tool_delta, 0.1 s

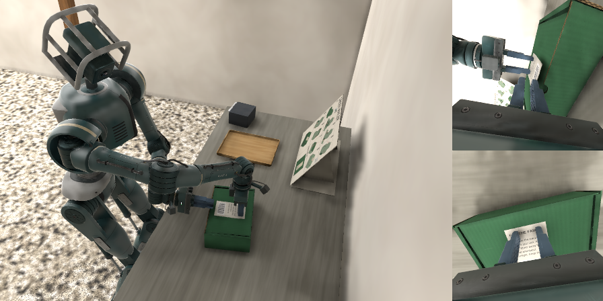R 79 1045 974, 2 100 0, -12 0 -99, 31. L -37 1033 990, 99 11 -11, -11 99 2, 12. Base. Camera 1136, 1 62 79, 100 -2 0

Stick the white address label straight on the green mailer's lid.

R489500488500499500499 L500501473500500500500 B500500500
